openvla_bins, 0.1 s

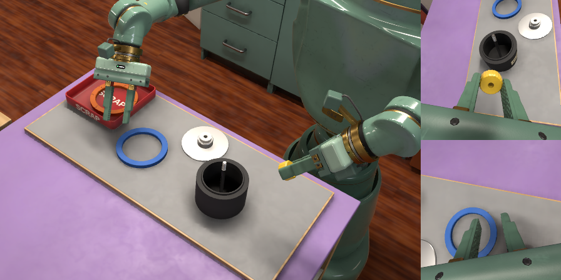R -202 -50 1067, -16 98 8, -98 -16 6, 32. L 145 52 877, -71 35 61, 57 -23 79, 32. Base. Camera 847, 6 -68 -73

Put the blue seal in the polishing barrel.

128 129 128 128 127 127 74 128 128 128 128 128 128 51 128 128 128
